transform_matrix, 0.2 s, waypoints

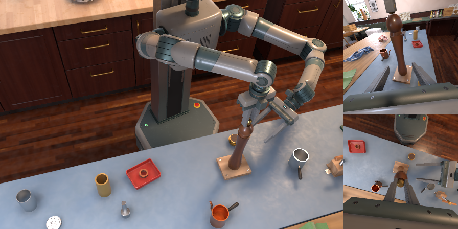R 678 -99 350, 0 0 -100, 5 100 0, 24. L 664 7 188, 12 -88 -46, -99 -13 -1, 80. Base. Camera 1253 -767 1426, -54 31 -79, 46 89 3
right matrix: -0.999 0.045 -0.004 0.678 0.045 0.999 -0.001 -0.099 0.004 -0.001 -1.000 0.350; gripper: 0.024
left matrix: 0.055 -0.991 0.120 0.664 -0.453 -0.132 -0.882 0.007 0.890 -0.006 -0.457 0.188; gripper: 0.080
base: 0.000 0.000 0.000

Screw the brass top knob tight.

right matrix: -0.423 0.906 -0.004 0.679 0.906 0.423 0.002 -0.098 0.004 -0.002 -1.000 0.350; gripper: 0.014
left matrix: 0.066 -0.991 0.116 0.664 -0.455 -0.133 -0.881 0.008 0.888 0.005 -0.459 0.187
